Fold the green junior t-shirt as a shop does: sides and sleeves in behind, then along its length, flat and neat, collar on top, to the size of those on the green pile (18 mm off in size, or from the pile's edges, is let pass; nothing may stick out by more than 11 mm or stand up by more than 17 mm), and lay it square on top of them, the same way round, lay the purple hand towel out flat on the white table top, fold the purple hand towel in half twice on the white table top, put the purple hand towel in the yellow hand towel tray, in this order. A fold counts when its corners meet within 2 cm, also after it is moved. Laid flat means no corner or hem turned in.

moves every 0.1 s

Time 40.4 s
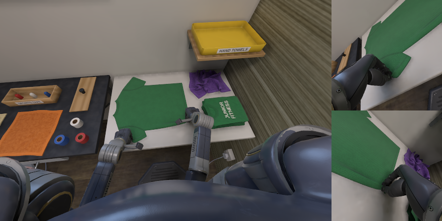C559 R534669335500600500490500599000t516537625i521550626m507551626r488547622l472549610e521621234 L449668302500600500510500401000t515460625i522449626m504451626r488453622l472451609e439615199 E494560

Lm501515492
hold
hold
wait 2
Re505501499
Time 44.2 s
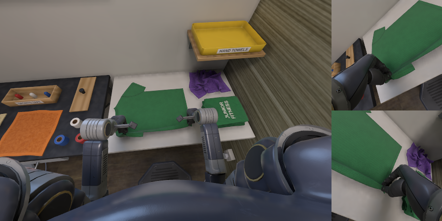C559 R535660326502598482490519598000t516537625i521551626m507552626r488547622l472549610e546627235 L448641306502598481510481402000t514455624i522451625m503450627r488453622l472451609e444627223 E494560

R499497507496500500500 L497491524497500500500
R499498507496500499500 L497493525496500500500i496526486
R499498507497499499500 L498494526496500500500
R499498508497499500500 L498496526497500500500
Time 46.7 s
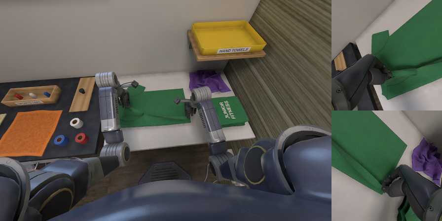C560 R534661338504592461490539592000t516537625i521551626m507552626r488547622l472549610e558629264 L444647346504592461509461409000t513453623i522454624m502449627r488453622l472451609e451623273 E494560

R499504503496500499500 L498516515497500500500
R500504503496500500500 L498517513497500500500
R500505503497500500500 L499519511497500500500
R500505503497500500500 L499520509497500499500
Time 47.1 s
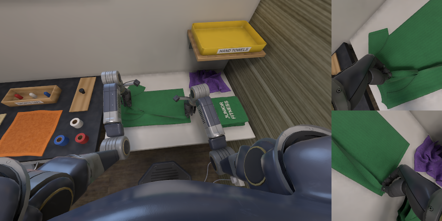C560 R534663339505590456491544589000t516537625i521551626m507552626r488547622l472549610e559628268 L444655353504589456509455411000t513453623i522454624m502449627r488453622l472451609e450620279 E494560

R499505502496500500500 L499520506497500499500
R499505501496500499500 L500520504497500500500
R500505500497500499500 L500520502497500500500
L500512501
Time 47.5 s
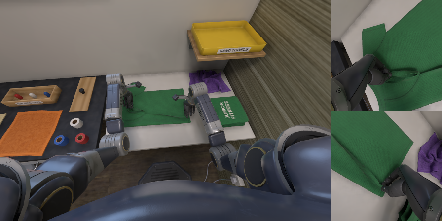C560 R534666340505587451491550586000t516537625i521551626m507552626r488547622l472549610e559627272 L443665355505587451508450414000t513453623i522454624m502449627r488453622l472451609e450618281 E494560

hold
R500500499
R500500499 L500499498
hold
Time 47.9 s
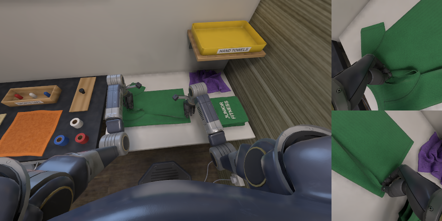C560 R534666340505587451491550586000t516537625i521551626m507552626r488547622l472549610e559627272 L443665355505587451508450414000t513453623i522454624m502449627r488453622l472451609e450618281 E494560

hold
L499500499
R499499499
hold
hold
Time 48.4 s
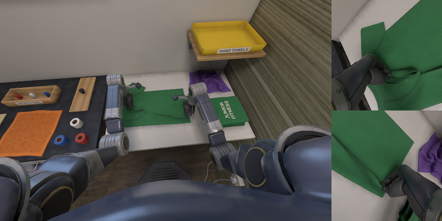C560 R533666340505587451491550586000t516537625i521551626m507552626r488547622l472549610e559627272 L443665355505587451508450414000t513453623i522454624m502449627r488453622l472451609e450618281 E494560

L500499499
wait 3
R500500499
hold
hold
L500495498
L500491497
R500499500 L501490495
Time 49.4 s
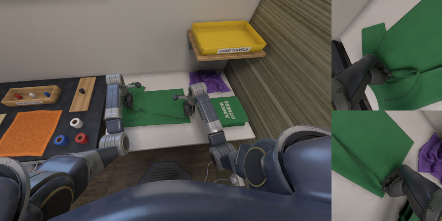C560 R533666340505587451491550586000t516537625i521551626m507552626r488547622l472549610e559627272 L443664354505587451508450414000t513453623i522454624m502449627r488453622l472451609e450618281 E494560

L501490493
R500500500 L501492491
R500500500 L501495489
L501498489
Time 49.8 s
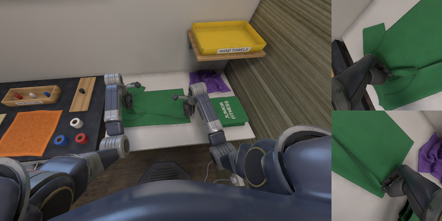C560 R534666341505587451491550586000t516537625i521551626m507552626r488547622l472549610e559627272 L444660351505587451508451413000t513453623i522454624m502449627r488453622l472451609e450620279 E494560

R500500500 L500500490
R500500500 L500504494499500500500
L500508498
R499499500 L500509501
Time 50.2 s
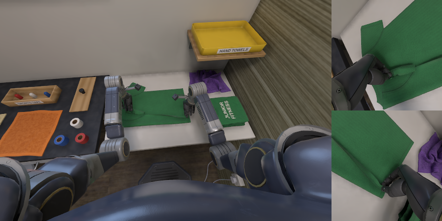C560 R534666341505587451491550586000t516537625i521551626m507552626r488547622l472549610e559626273 L444662349505586450508450414000t513453623i522454624m502449627r488453622l472451609e450621277 E494560

L500509501
L500505501
R500500499
hold
hold
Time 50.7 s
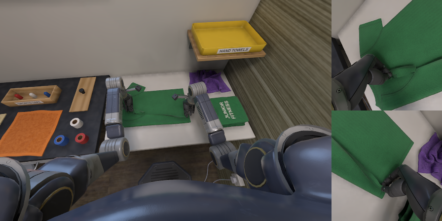C560 R533666341505587451491550586000t516537625i521551626m507552626r488547622l472549610e559626273 L444665349505586450508450414000t513453623i522454624m502449627r488453622l472451609e450621277 E494560

R500499500501500500500t506546472 L500499500502500500500t508461475i496522487m503516491
R500499500503500500500t504535482i498483492m497492495r499505500l499505500 L500499501504500500500t506474485i498513493m502508494r499494500l499495501
R500498500504500501500t500509495i500502498m498505498r499518502l499515501 L500499502504500501500t503500498i500494500m501493498r499484501l499490501
R500498500505500501500t499489499i500516500m498513500r500518500l500521500 L499499502505500501500t502521502i500481501m501483498r499481500l500481501
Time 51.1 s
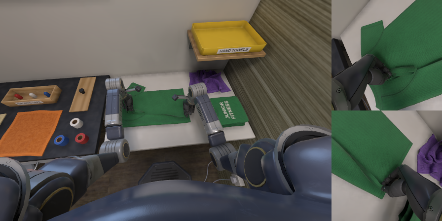C560 R533666342505589454491546588000t516539624i522553626m505552625r487553622l471554610e559627271 L444665350505588454509453412000t513452622i521449626m503447626r487447622l471446609e450622275 E494560

R501499501505500500500t499484500i499518499m499515500 L499498502506500500500t502526503i501483501m501483499r501487500l501484500
R500499501505500500500t499482501i499517499m499516500r501508498 L500498503506500500500t502525502i500485500m501486499r501491499
R500498502506500501500t500492501i500507500m499507500r500506499l501504499 L500499503505500501500t500510500i499493500m501495500r501495500l501494499
R500498501506500501500i500501500r500504500 L500499503505500501500t500501499
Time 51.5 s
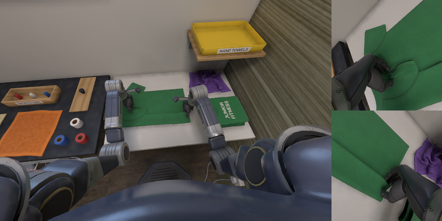C560 R533666343504592461490539592033t515523624i521571625m504570625r487568621l472570609e558628268 L443665352504592461509461408033t515478624i521431626m504429625r488432622l472430609e450623273 E494560

R500499500504500500500t500501500 L500499502504500500500t500498500m500501501
R500499500503500500500 L500499501504500500500
Ri500499500 L499499500m500501500
hold
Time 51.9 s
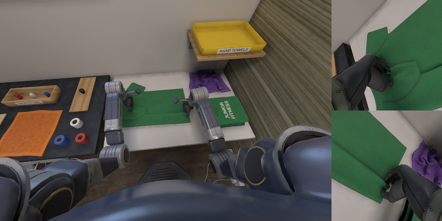C560 R533665344504594466490534593031t515524624i521570625m504570625r487570622l472572609e558628265 L443664353503594466509466406031t515476624i521431626m504430626r488431622l472428609e450624271 E494560

hold
hold
R499497504503500500500 L500498505502500500500
R499494509505500501500 L499496511505500501500
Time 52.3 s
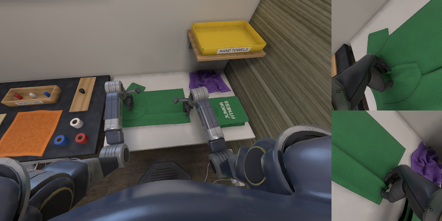C560 R533665345503595468490532594030t515524624i521569625m504570625r487570622l472572609e558628265 L443664355503595468509468406030t515476624i521431626m504430625r488431622l472428609e450624271 E494560

R498493512506500501500 L498495515506500501500
R498493514507500501500 L498494518507500501500
R498492517508500501500 L498493521508500501500
R498491519508500501500 L498492522508500500500
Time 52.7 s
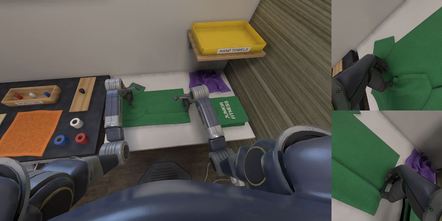C560 R532662353502598479490522597030t515524624i521569625m504570625r487570622l472572609e558628267 L442661365502598478510478403030t515476624i521431626m504430625r488431622l472428609e450622274 E494560

R498491520507500500500 L497492524507500500500
R498492521507500500500 L497492526507500501500
R498492522507500501500e506496515 L497493526506500501500
R498492522506500501500 L497493525506499501500
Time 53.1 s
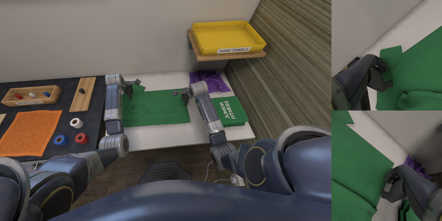C560 R531658363501599488490512599030t515524624i521569625m504570625r487570622l472572609e560627272 L441658377501599488510488401030t515476624i521431626m504430625r488431622l472428609e450619280 E494560

R498492522506500501500 L497492524506499501500
R497493520506500501500 L497493523506500500500
R498494518505500501500 L497494521506500500500
R498494517505500500500 L497495519505500501500
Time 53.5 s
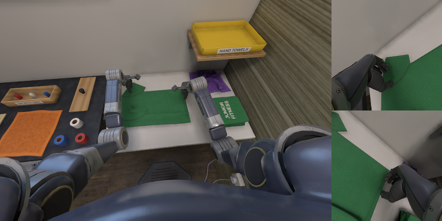C560 R530656372500600496489504599030t515524624i521569625m504570625r487570622l472572609e561625278 L440656387501600496510496401030t515476624i521431626m504430625r488431622l472428609e449615286 E494560

R498496514504500500500 L498495516504500501500
R499496512503500500500 L498496513504500500500
R500498506 L499498507
hold
